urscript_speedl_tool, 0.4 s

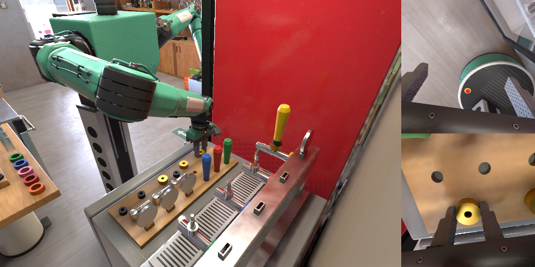R -4 551 706, 0 100 0, -66 0 -75, 32. L 54 599 1249, 0 100 -1, 2 -1 -100, 110. Base. Camera 1431, 0 55 84, 100 1 0

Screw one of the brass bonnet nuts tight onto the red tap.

speedl(in_tool([0.013, 0.004, -0.088, 0.00, 0.00, -0.07]), a=5) # right
rq_move(203) # right
speedl(in_tool([0.000, 0.000, 0.000, 0.00, 0.00, 0.00]), a=5) # left
rq_move(0) # left
set_base([0.000, 0.000, 0.000])
